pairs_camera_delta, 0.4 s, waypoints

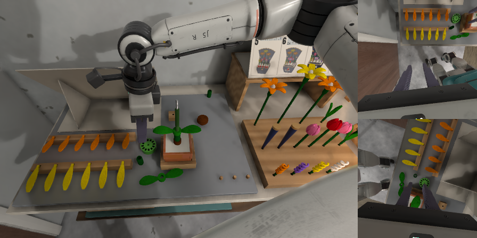R -109 39 489, -14 67 73, -22 -74 64, 36. L -376 105 212, 0 65 76, 98 -15 14, 38. Base. Head -22 49. Camera 1332, 0 -65 -76

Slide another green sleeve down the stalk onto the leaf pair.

R: position x=-27 y=+72 z=+54 rotation rx=+3.0 ry=-2.7 rz=-15.1 grip=+1 | L: position x=+0 y=-1 z=+0 rotation rx=+0.0 ry=+0.1 rz=-0.1 | base forward=+0 left=+0 turn_left=+0.0 | head pan=+0.1 tilt=+0.0
